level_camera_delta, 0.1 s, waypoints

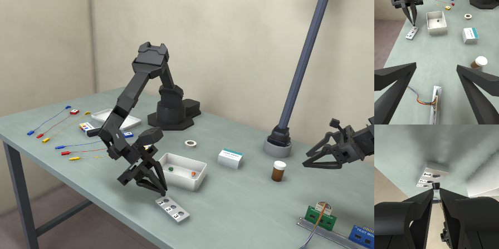R -27 440 567, 74 63 -25, 32 0 95, 9. L 316 309 541, -63 72 29, 50 9 86, 66. Camera 1290, 3 41 91, 100 -8 0

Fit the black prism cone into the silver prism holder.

R506507500504499510497 L500500500500500500500
